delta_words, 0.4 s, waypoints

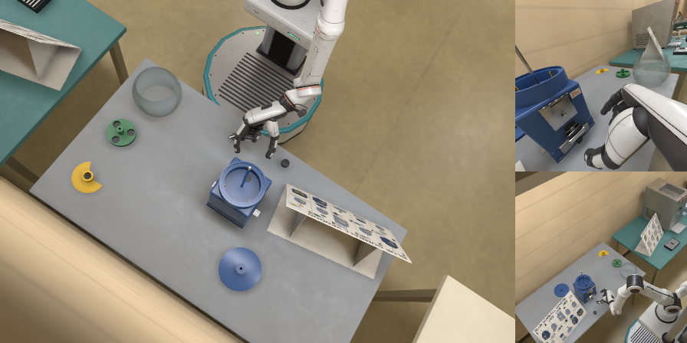R 187 1429 497, -9 71 -70, -99 0 14, 59, tips 21 11 176, 21 121 178, 9 62 106, -14 57 94, -30 56 85. Base. Camera 2263, 13 95 28, 99 -14 0

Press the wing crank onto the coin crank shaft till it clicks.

R left 72 down 11 away 78 ccw 26 open 1t500500500i500500500m500500500r500500499l500500500 B500500500
